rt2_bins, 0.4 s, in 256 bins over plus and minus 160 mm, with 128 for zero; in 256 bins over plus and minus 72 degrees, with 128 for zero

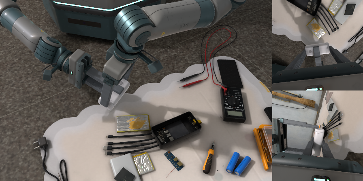R 602 235 113, 25 93 -26, -6 -25 -97, 32. L 605 229 133, -6 -24 -97, 97 -25 0, 102. Camera 1084 409 737, -62 -15 -77, -24 97 0

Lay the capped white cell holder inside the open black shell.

0 128 128 128 128 129 128 151 128 128 128 128 128 128 72
